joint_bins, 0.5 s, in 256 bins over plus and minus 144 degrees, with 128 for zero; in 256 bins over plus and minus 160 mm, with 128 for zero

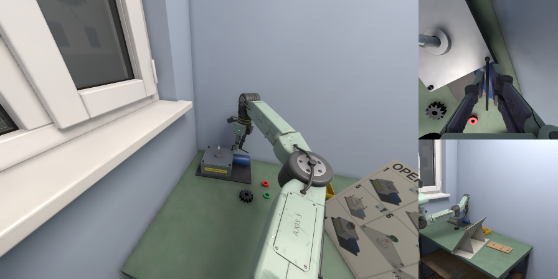R joints 25 101 -82 57 -82 96 -35, 888 74 120, 7 11 -99, 93 -37 2, 13. Torso joints 604. Base. Camera 242 27 538, 82 26 -51, 30 -95 0

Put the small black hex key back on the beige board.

138 130 127 153 114 117 145 28 127 128 128 128
